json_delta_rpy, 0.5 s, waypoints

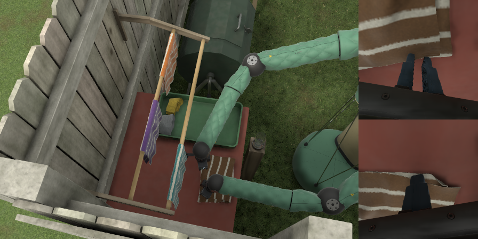R 982 -200 31, 4 6 -100, -27 -96 -7, 0. L 1031 -70 37, 25 -17 -95, 81 58 10, 14. Base. Camera 1178 288 1820, -10 -40 -91, -91 41 -8

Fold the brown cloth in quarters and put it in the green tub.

{"right": {"position": {"x": 2.3, "y": 1.1, "z": -0.2}}, "left": {"position": {"x": 0.2, "y": -0.5, "z": -0.1}, "rotation": {"roll": 0.1, "pitch": 0.1, "yaw": 0.0}}}
